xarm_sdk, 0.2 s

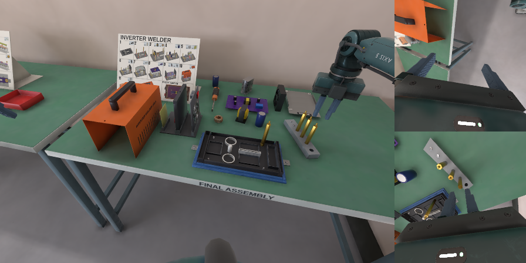R 634 -340 953, -1 0 -100, -37 -93 1, 23. L 308 407 1067, 42 -2 -91, -89 17 -42, 110. Base. Head 6 41. Camera 114 9 1292, 75 8 -65, 10 -99 0
right.set_servo_cartesian([634.1, -339.6, 952.9, 179.7, 0.5, -21.7])
right.set_gripper_position(181)
left.set_servo_cartesian([308.4, 407.3, 1067.4, -155.3, 3.3, -99.3])
left.set_gripper_position(850)
base.move(0.0, 0.0, 0.0)
head.move(5.8, 40.6)

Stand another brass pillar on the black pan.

right.set_servo_cartesian([634.7, -340.4, 952.4, 179.8, 0.5, -21.5])
left.set_servo_cartesian([308.5, 407.2, 1067.2, -155.3, 3.3, -99.3])
